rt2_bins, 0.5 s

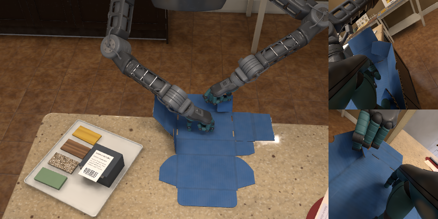R 512 75 16, 0 0 -100, -4 100 0, 51, tips 15 3 124, 14 93 125, 6 44 74, -10 40 66. L 393 139 51, 2 -7 -100, -28 96 -7, 29, tips 16 -16 107, 16 -77 107, 6 -44 74, -10 -40 66. Base. Camera 1453 26 1150, -67 -7 -74, -8 100 -2

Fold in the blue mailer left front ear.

0 129 124 145 128 128 128 130 127 129 128 129 127 128 128 128 128 128 128 128 149 184 167 87 116 128 178 128 128 128 128 128 128 128 128 128 128 128 128 128 128 128
